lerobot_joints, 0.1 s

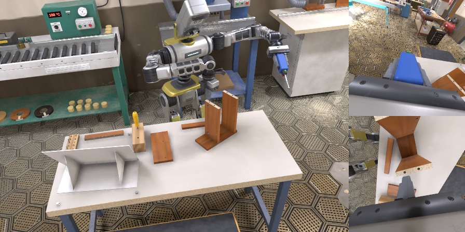R joints 106 31 -91 101 -75 94 -26, 422 -91 305, 0 0 -100, 99 12 0, 0. L joints 92 90 -77 114 -82 38 -2, 505 339 403, 82 -40 -41, -44 -90 0, 42. Torso joints 463. Base. Camera 1496 -812 1194, -71 34 -62, 47 88 -7
{"right_j1.pos": 105.6, "right_j2.pos": 30.7, "right_j3.pos": -90.9, "right_j4.pos": 101.0, "right_j5.pos": -75.3, "right_j6.pos": 94.2, "right_j7.pos": -26.3, "right_grip.pos": 0, "left_j1.pos": 91.7, "left_j2.pos": 90.1, "left_j3.pos": -77.0, "left_j4.pos": 114.0, "left_j5.pos": -82.0, "left_j6.pos": 37.6, "left_j7.pos": -1.9, "left_grip.pos": 38, "t1.pos": 463.3, "forward.pos": 0.0, "left.pos": 0.0, "turn_left.pos": 0.0}

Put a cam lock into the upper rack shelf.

{"right_j1.pos": 105.7, "right_j2.pos": 31.0, "right_j3.pos": -90.8, "right_j4.pos": 101.6, "right_j5.pos": -75.3, "right_j6.pos": 94.2, "right_j7.pos": -26.0, "right_grip.pos": 0, "left_j1.pos": 91.8, "left_j2.pos": 90.1, "left_j3.pos": -76.8, "left_j4.pos": 114.3, "left_j5.pos": -82.4, "left_j6.pos": 37.5, "left_j7.pos": -1.4, "left_grip.pos": 29, "t1.pos": 463.4, "forward.pos": -40.9, "left.pos": 1.8, "turn_left.pos": -4.6}
